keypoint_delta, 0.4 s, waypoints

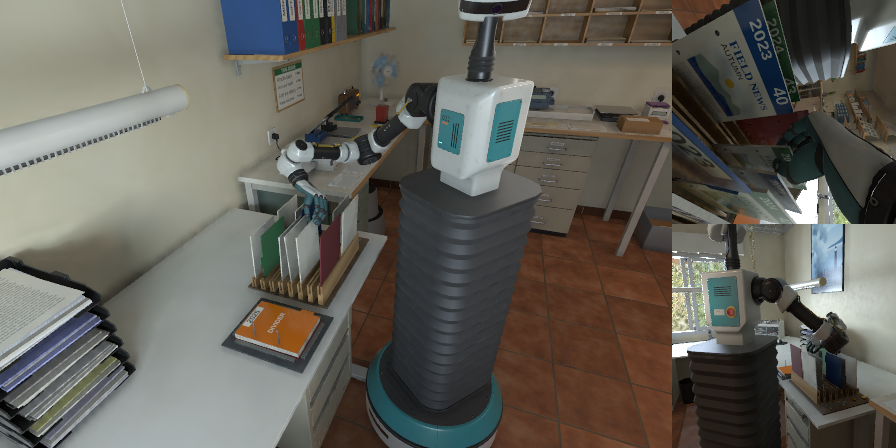R -98 630 1088, -11 82 -56, 95 -7 -30, 14, tips 15 33 124, 21 62 126, 4 61 125, -12 61 121, -27 63 109. Base. Camera 864, -2 51 86, 100 4 0

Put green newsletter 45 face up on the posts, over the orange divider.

R499503500495501502503501500i500500500m500501500r500500500l501499499 B500500500
